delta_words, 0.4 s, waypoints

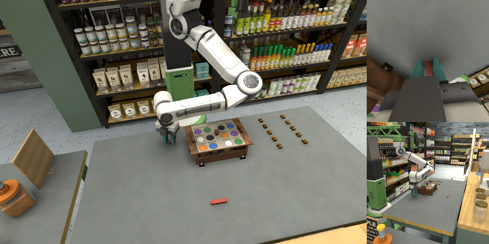R -109 672 634, 0 100 0, -93 0 38, 28. Base. Camera 689, -4 66 75, 100 7 0

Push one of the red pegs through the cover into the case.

R down 2 tipaway 0 close 28 B500500500
